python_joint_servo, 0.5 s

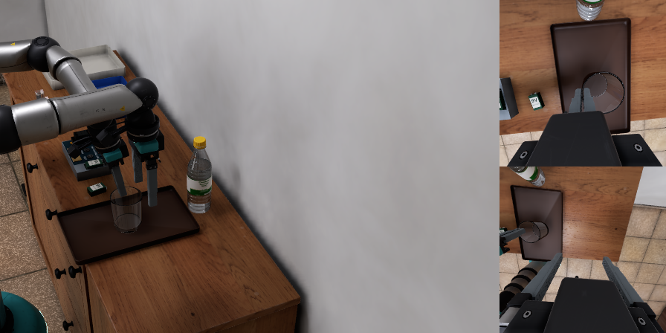R joints -27 123 26 85 120 -88 10, 389 -396 259, 0 0 -100, 0 -100 0, 80. L joints 95 -9 -102 75 88 -75 85, 402 -163 90, 17 -5 -98, 0 -100 5, 4. Torso joints 201. Camera 19 -1542 1160, 39 72 -57, 89 -45 5
right.servo_j([-0.471, 2.150, 0.457, 1.482, 2.087, -1.536, 0.167])
right.gripper.move(0.080)
left.servo_j([1.654, -0.154, -1.776, 1.316, 1.539, -1.315, 1.488])
left.gripper.move(0.004)
torso.move(0.201)

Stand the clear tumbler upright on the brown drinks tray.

left.servo_j([1.652, -0.154, -1.776, 1.315, 1.536, -1.314, 1.488])
left.gripper.move(0.026)
